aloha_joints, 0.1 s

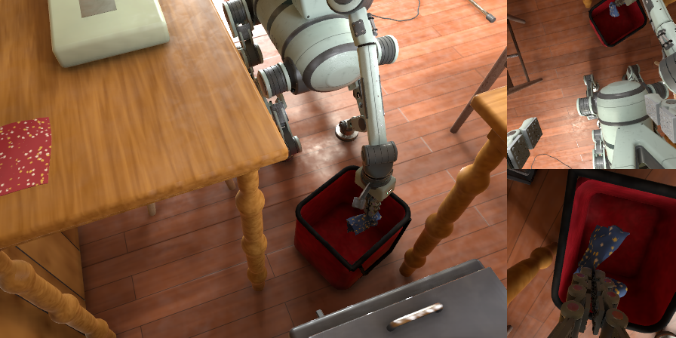R joints 74 -23 135 40 64 46 54, 655 -85 325, 5 11 -99, -93 -35 -8, 2. L joints 128 38 -86 107 -53 106 -105, 403 108 933, 0 0 -100, 0 -100 0, 116. Torso joints 138. Camera 1061 -516 1276, -55 16 -82, 33 94 -4
[2.229, 0.668, -1.504, 1.866, -0.918, 1.847, -1.831, 1.00, 1.288, -0.408, 2.361, 0.696, 1.122, 0.796, 0.942, 0.01, 0.138]

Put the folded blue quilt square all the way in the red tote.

[2.230, 0.667, -1.503, 1.864, -0.916, 1.849, -1.831, 1.00, 1.177, -0.410, 2.303, 0.594, 1.092, 0.704, 1.040, 0.00, 0.137]
